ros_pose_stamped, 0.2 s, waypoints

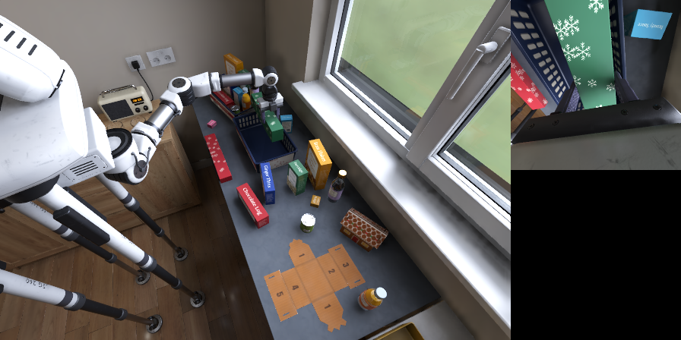R 871 132 173, 0 -1 -100, 99 -16 0, 59. Base. Camera 394 -641 921, 27 56 -78, 87 -50 -6
pose: {position: {x: 0.8705, y: 0.1324, z: 0.1729}, orientation: {x: 0.762, y: 0.647, z: -0.005, w: 0.004}}
gripper: {position: 0.0591}
base: {forward: 0.0000, left: 0.0000, turn_left: 0.000}

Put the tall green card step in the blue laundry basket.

pose: {position: {x: 0.8816, y: 0.1310, z: 0.1704}, orientation: {x: 0.762, y: 0.647, z: -0.001, w: 0.004}}
gripper: {position: 0.0533}
